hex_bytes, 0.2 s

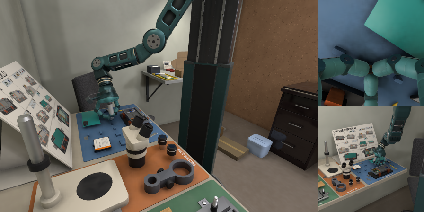R -223 351 681, 0 100 0, -47 0 88, 7, tips 0 -12 136, 10 6 136, -10 6 136. Base. Camera 1160, 1 38 92, 100 -2 0

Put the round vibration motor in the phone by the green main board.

7F47F17AB8007FF80EFFF800800800800800800800800800800800800
